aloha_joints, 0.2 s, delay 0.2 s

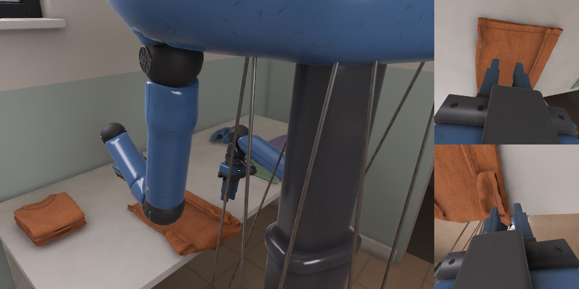R joints -24 -4 111 12 -107 3, 357 -39 870, -9 19 -98, 41 -89 -21, 26. L joints 15 4 107 21 -107 17, 473 243 911, 15 -31 -94, 40 -85 35, 26. Torso joints 732. Base. Camera -504 365 1484, 85 -35 -40, -38 -93 2
[0.264, 0.076, 1.874, 0.364, -1.865, 0.297, 0.28, -0.427, -0.070, 1.936, 0.218, -1.864, 0.056, 0.27, 0.732, 0.000, 0.000, 0.000]

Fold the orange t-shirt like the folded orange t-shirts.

[0.264, 0.078, 1.874, 0.365, -1.868, 0.298, 0.28, -0.330, -0.077, 1.891, 0.368, -1.843, -0.010, 0.27, 0.732, 0.000, 0.000, 0.000]
